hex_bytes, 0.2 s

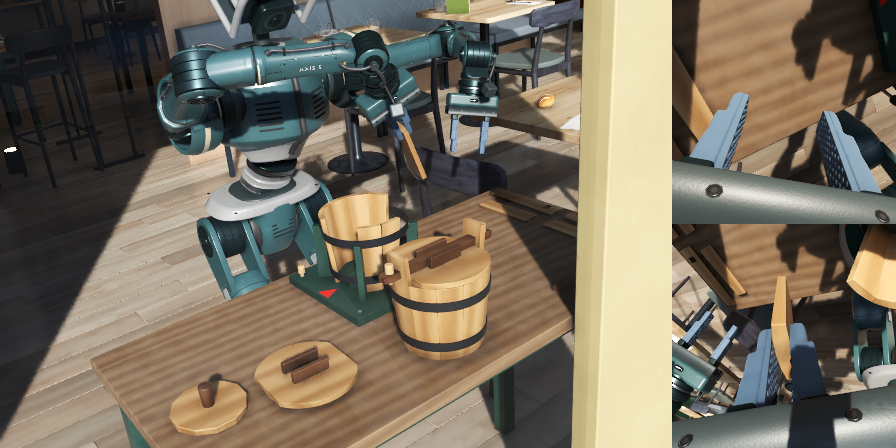R 83 437 1396, 26 85 46, -86 42 -29, 11. L 242 562 1612, -17 95 -25, -98 -18 0, 54. Base. Camera 756, -4 41 91, 99 11 0

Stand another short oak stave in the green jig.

8B1833744644961B3FFFF69E60E8E29116E84CA82D800800800
